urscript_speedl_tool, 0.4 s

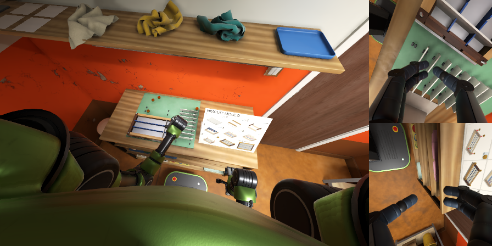R 247 783 49, 7 93 37, 17 -38 91, 45, tips 0 -32 130, 12 31 130, -12 30 130. L -51 843 377, 1 100 -4, -31 4 95, 7, tips 0 13 146, 12 -12 146, -12 -12 146. Base. Camera 1754, 0 89 46, 100 0 0

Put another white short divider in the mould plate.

speedl(in_tool([0.000, -0.001, -0.001, 0.00, 0.00, 0.00]), a=5) # right
rq_move(164) # right
set_thumb([0.000, 0.000, 0.000]) # right
set_index([0.000, 0.000, 0.000]) # right
set_middle([0.000, 0.000, 0.000]) # right
speedl(in_tool([-0.060, -0.063, 0.052, -0.06, 0.02, 0.72]), a=5) # left
rq_move(240) # left
set_thumb([0.000, 0.000, 0.000]) # left
set_index([0.000, 0.000, 0.000]) # left
set_middle([0.000, 0.000, 0.000]) # left
set_base([0.000, 0.000, 0.000])
